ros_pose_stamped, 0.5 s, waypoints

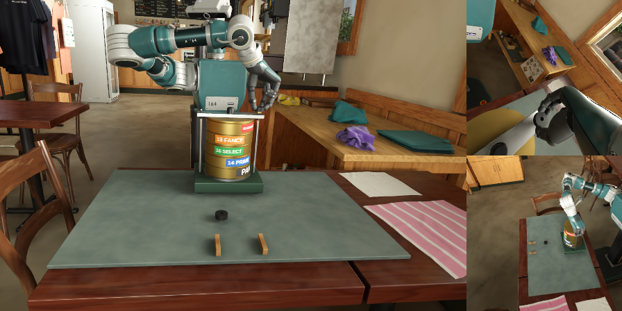R 430 53 267, 1 -2 -100, -35 94 -2, 24, tips 13 24 124, 24 63 125, 6 64 125, -10 40 60, -21 39 55. Base. Camera 1266 -282 412, -90 28 -33, 28 96 6
pose: {position: {x: 0.4299, y: 0.0533, z: 0.2674}, orientation: {x: -0.178, y: 0.984, z: -0.008, w: 0.001}}
gripper: {position: 0.0242}
thumb: {thumb_x: 0.0126, thumb_y: 0.0243, thumb_z: 0.1242}
index: {index_x: 0.0243, index_y: 0.0629, index_z: 0.1252}
middle: {middle_x: 0.0057, middle_y: 0.0641, middle_z: 0.1253}
ring: {ring_x: -0.0098, ring_y: 0.0404, ring_z: 0.0603}
little: {little_x: -0.0210, little_y: 0.0393, little_z: 0.0546}
base: {forward: 0.0000, left: 0.0000, turn_left: 0.000}

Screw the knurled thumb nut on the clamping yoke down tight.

pose: {position: {x: 0.4313, y: 0.0509, z: 0.2654}, orientation: {x: 0.300, y: 0.954, z: -0.010, w: 0.003}}
gripper: {position: 0.0093}
thumb: {thumb_x: 0.0176, thumb_y: 0.0383, thumb_z: 0.1212}
index: {index_x: 0.0228, index_y: 0.0547, index_z: 0.1226}
middle: {middle_x: 0.0055, middle_y: 0.0552, middle_z: 0.1217}
ring: {ring_x: -0.0097, ring_y: 0.0421, ring_z: 0.0559}
little: {little_x: -0.0213, little_y: 0.0411, little_z: 0.0508}
base: {forward: 0.0002, left: 0.0003, turn_left: 0.000}
